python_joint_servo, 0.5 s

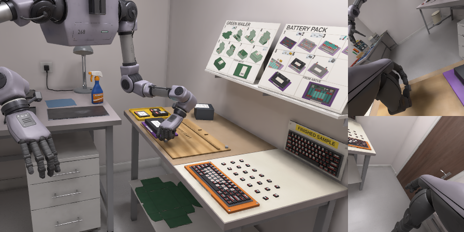R joints -31 73 116 35 -38 43, 419 -479 215, 0 0 -100, 100 0 0, 96, tips 15 -12 123, 26 105 124, 5 106 125, -16 106 122, -40 102 103. L joints 0 5 96 42 -103 -98, 340 199 32, -1 -2 -100, 26 96 -2, 1, tips 15 -34 108, 22 -57 109, 5 -44 68, -11 -40 60, -27 -38 55. Torso joints 636. Base. Camera 1080 -854 593, -53 79 -32, 82 57 6
right.servo_j([-0.540, 1.277, 2.027, 0.618, -0.669, 0.747])
right.gripper.move(0.096)
right.move_thumb(0.015, -0.012, 0.123)
right.move_index(0.026, 0.105, 0.124)
right.move_middle(0.005, 0.106, 0.125)
right.move_ring(-0.016, 0.106, 0.122)
right.move_little(-0.040, 0.102, 0.103)
left.servo_j([-0.005, 0.081, 1.668, 0.742, -1.804, -1.717])
left.gripper.move(0.001)
left.move_thumb(0.015, -0.034, 0.108)
left.move_index(0.022, -0.057, 0.109)
left.move_middle(0.005, -0.044, 0.068)
left.move_ring(-0.011, -0.040, 0.060)
left.move_little(-0.027, -0.038, 0.055)
torso.move(0.636)
base.move(0.000, 0.000, 0.000)

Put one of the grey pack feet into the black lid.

right.servo_j([-0.541, 1.278, 2.027, 0.617, -0.668, 0.748])
left.servo_j([-0.281, 0.316, 2.023, 0.934, -1.473, -1.188])
left.gripper.move(0.000)
left.move_thumb(0.016, -0.038, 0.106)
left.move_index(0.022, -0.053, 0.108)
left.move_middle(0.005, -0.045, 0.065)
left.move_ring(-0.011, -0.041, 0.058)
left.move_little(-0.027, -0.039, 0.053)
